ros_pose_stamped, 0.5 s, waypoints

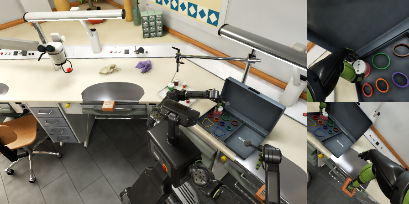R 354 -311 246, -1 0 -100, 95 33 0, 96, tips 15 -12 123, 21 106 124, 4 106 125, -13 107 122, -28 104 102. L 583 173 59, -1 0 -100, -98 -19 1, 46, tips 15 -15 124, 24 -75 125, 6 -76 125, -10 -43 56, -22 -42 51. Base. Camera -346 -494 1235, 33 62 -71, 85 -53 -6
right_pose: {position: {x: 0.3541, y: -0.3113, z: 0.2458}, orientation: {x: -0.580, y: -0.814, z: 0.000, w: 0.003}}
right_gripper: {position: 0.0960}
right_thumb: {thumb_x: 0.0150, thumb_y: -0.0120, thumb_z: 0.1231}
right_index: {index_x: 0.0211, index_y: 0.1056, index_z: 0.1242}
right_middle: {middle_x: 0.0040, middle_y: 0.1063, middle_z: 0.1253}
right_ring: {ring_x: -0.0125, ring_y: 0.1067, ring_z: 0.1216}
right_little: {little_x: -0.0281, little_y: 0.1044, little_z: 0.1022}
left_pose: {position: {x: 0.5833, y: 0.1734, z: 0.0593}, orientation: {x: 0.770, y: -0.638, z: -0.004, w: 0.004}}
left_gripper: {position: 0.0458}
left_thumb: {thumb_x: 0.0150, thumb_y: -0.0148, thumb_z: 0.1244}
left_index: {index_x: 0.0240, index_y: -0.0748, index_z: 0.1255}
left_middle: {middle_x: 0.0064, middle_y: -0.0764, middle_z: 0.1249}
left_ring: {ring_x: -0.0104, ring_y: -0.0428, ring_z: 0.0560}
left_little: {little_x: -0.0220, little_y: -0.0417, little_z: 0.0506}
base: {forward: 0.0000, left: 0.0000, turn_left: 0.000}

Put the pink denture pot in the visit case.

right_pose: {position: {x: 0.3541, y: -0.3115, z: 0.2457}, orientation: {x: -0.580, y: -0.814, z: 0.000, w: 0.002}}
left_pose: {position: {x: 0.5839, y: 0.1734, z: 0.0551}, orientation: {x: 0.770, y: -0.638, z: -0.004, w: 0.003}}
left_gripper: {position: 0.0312}
left_thumb: {thumb_x: 0.0168, thumb_y: -0.0368, thumb_z: 0.1204}
left_index: {index_x: 0.0226, index_y: -0.0650, index_z: 0.1231}
left_middle: {middle_x: 0.0060, middle_y: -0.0653, middle_z: 0.1221}
left_ring: {ring_x: -0.0106, ring_y: -0.0431, ring_z: 0.0560}
left_little: {little_x: -0.0216, little_y: -0.0417, little_z: 0.0505}
base: {forward: 0.0000, left: 0.0001, turn_left: 0.000}
